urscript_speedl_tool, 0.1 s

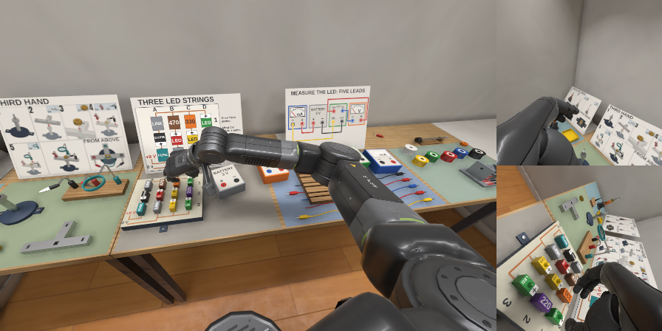R -196 442 409, -10 88 47, -98 -2 -18, 37, tips 15 21 124, 23 74 125, 6 73 125, -10 41 62, -21 39 56. L -509 119 129, -13 60 79, 93 35 -11, 96, tips 15 12 123, 21 -106 124, 4 -106 125, -13 -107 122, -28 -104 102. Base. Head -25 40. Camera 559, 2 69 73, 100 -3 0

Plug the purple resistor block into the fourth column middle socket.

speedl(in_tool([-0.085, -0.002, -0.063, 0.00, 0.00, 0.00]), a=5) # right
rq_move(123) # right
set_thumb([0.000, 0.000, 0.000]) # right
set_index([0.000, 0.000, 0.000]) # right
set_middle([0.000, 0.000, 0.000]) # right
set_ring([0.000, 0.000, 0.000]) # right
set_little([0.000, 0.000, 0.000]) # right
speedl(in_tool([0.000, 0.000, 0.000, 0.00, 0.00, 0.00]), a=5) # left
rq_move(0) # left
set_thumb([0.000, 0.000, 0.000]) # left
set_index([0.000, 0.000, 0.000]) # left
set_middle([0.000, 0.000, 0.000]) # left
set_ring([0.000, 0.000, 0.000]) # left
set_little([0.000, 0.000, 0.000]) # left
set_base([0.000, 0.000, 0.00])
set_head([0.00, 0.00])
